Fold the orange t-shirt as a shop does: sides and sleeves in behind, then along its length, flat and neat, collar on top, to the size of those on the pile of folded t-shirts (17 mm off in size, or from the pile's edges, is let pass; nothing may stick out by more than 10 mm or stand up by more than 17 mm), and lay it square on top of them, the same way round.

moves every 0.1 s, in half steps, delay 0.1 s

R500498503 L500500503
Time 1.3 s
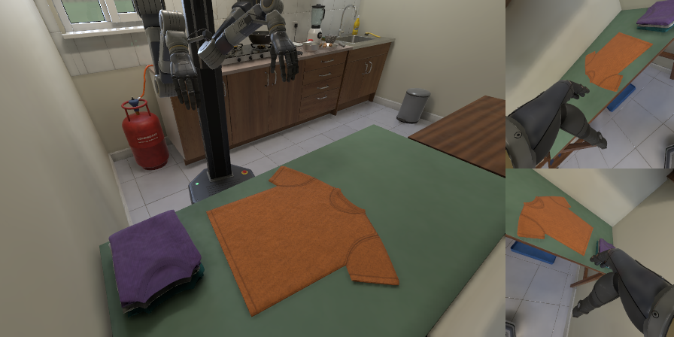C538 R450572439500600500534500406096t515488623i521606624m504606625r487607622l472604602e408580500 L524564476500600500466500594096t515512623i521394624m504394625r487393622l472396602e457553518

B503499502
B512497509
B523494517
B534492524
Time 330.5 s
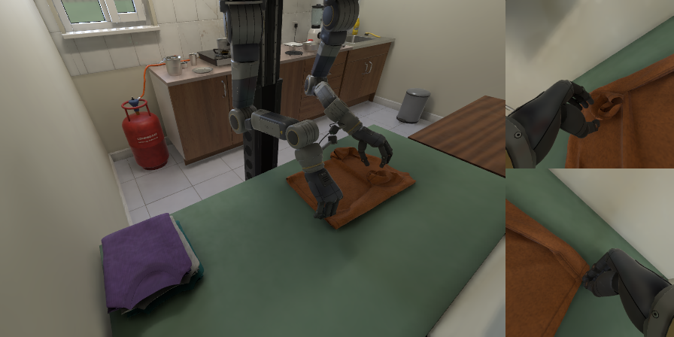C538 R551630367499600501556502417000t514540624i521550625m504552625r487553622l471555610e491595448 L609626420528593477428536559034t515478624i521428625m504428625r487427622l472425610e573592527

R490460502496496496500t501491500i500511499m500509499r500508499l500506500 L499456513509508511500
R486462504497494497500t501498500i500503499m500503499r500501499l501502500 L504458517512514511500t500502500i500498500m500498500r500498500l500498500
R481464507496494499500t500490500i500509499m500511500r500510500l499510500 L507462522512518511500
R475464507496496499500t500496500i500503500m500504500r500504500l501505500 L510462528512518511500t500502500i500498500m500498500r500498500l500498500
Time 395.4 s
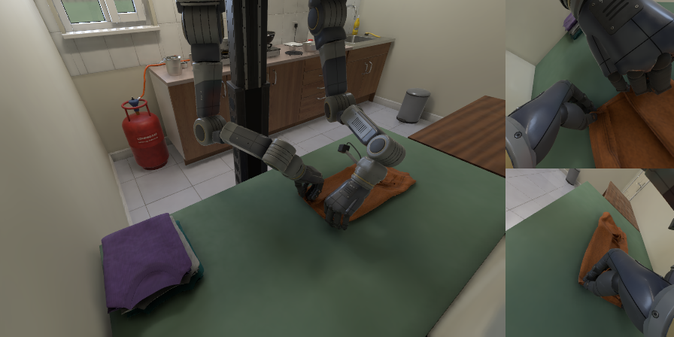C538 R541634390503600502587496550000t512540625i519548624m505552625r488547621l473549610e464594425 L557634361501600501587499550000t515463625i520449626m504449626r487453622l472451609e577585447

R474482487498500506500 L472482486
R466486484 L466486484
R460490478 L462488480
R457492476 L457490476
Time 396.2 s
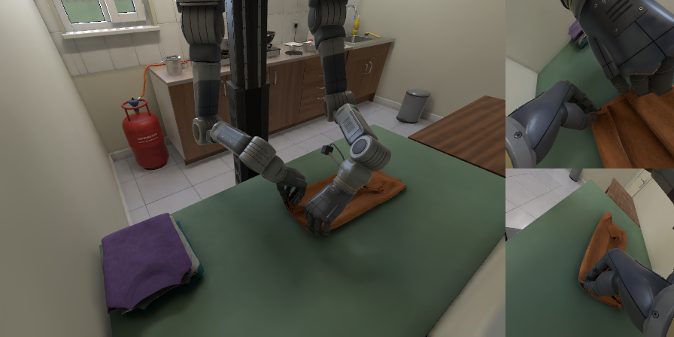C538 R524629380500600501587499550000t512540625i519548624m505552625r488547621l473549610e462594425 L540629351500600501587500550000t515463625i520449626m504449626r487453622l472451609e573580438

R469498483 L469496483
R480498490 L480498490
R490500496 L490498496
hold
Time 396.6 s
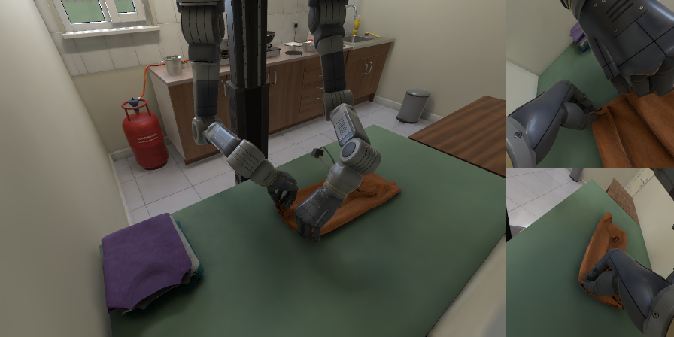C538 R518629377500600501587499550000t512540625i519548624m505552625r488547621l473549610e461594424 L534629348500600500586500550000t515463625i520449626m504449626r487453622l472451609e570578434

hold
R500498503 L500500503
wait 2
R504490504 L504490504
R510480506499500501500 L510480509
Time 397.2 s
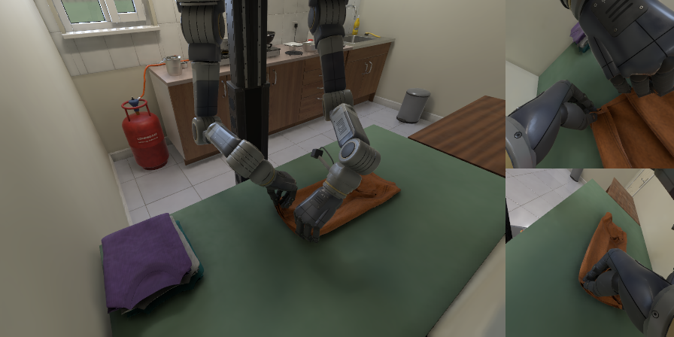C538 R518629377500600501587500550000t512540625i519548624m505552625r488547621l473549610e461594424 L534629348500600500586501551000t515463625i520449626m504449626r487453622l472451609e570578434

R516468512 L518470513500500503500
R522460517499500501500 L524460516
R530450521497500503500 L531448519497500503500
R537444525499500504500 L537444525497500503500
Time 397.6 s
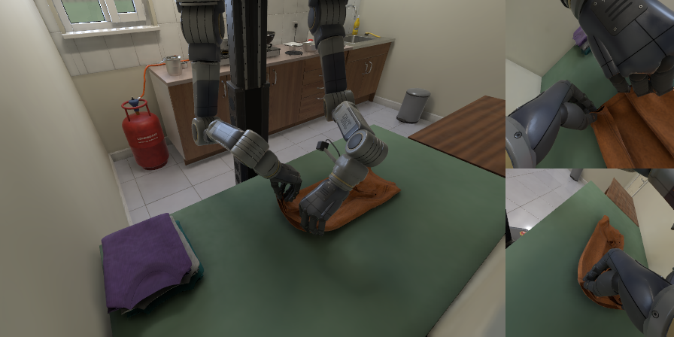C538 R522623378499600500587501550000t512540625i519548624m505552625r488547621l473549610e462593423 L538623350498600500586502551000t515463625i520449626m504449626r487453622l472451609e572579436

R541442526499502504500 L540444527499500504500
R543444527498500506500 L543444527498500506500
R544446528495500506500 L544446528496502507500
R547448528493500507500 L547448531496502507500
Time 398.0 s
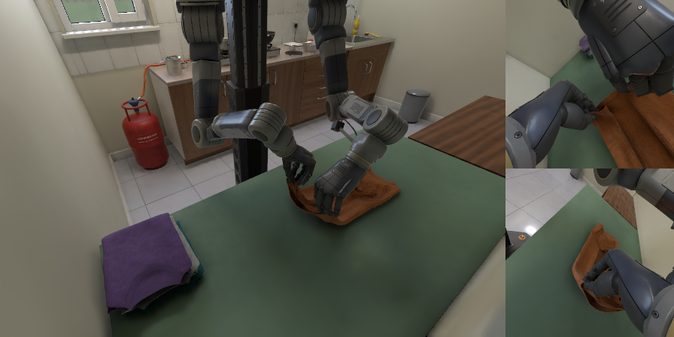C538 R530610383495600498586505550000t512540625i519547624m505552625r488547621l473549610e464591416 L546611355495600497586506551000t515462625i520449626m504451625r487453622l472451609e576581440

R550450531495500509500 L550452531496500507500
R552456532496500507500 L552456532495500509500
R553462534496500507500 L555462535495500509500
R556466536495500509500 L556466536495500509500
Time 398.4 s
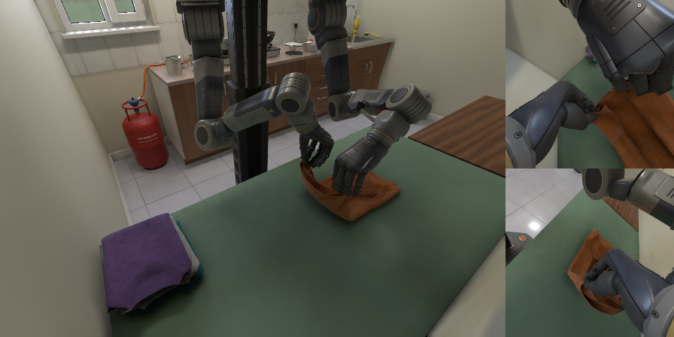C538 R541600390489599494586512550000t512540625i519547624m505552625r488547621l473549610e470587407 L557600361489599493586513550000t515462625i520448626m504451625r487453622l472451609e579583444

R558470538495500509500 L558470538498500509500
R560474537495500506500 L559476539498500509500
R562480539495500506500e554466473 L561482540495500509500
R562488539496500507500 L562488539495500509500
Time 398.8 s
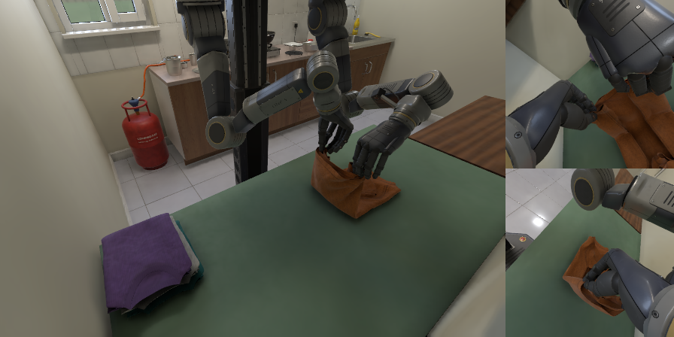C538 R554593397482598490585520549000t511540625i519547624m505552625r488547621l473549610e482581399 L570593369482598490584521550000t515462625i520448626m504451625r487453622l472451609e583584448

R562498539496500507500 L560498537496500507500
R561508540495500506500 L559510539498500506500
R559518539495500506500 L559518539498502506500
R559524536496500504500 L560524537498502506500
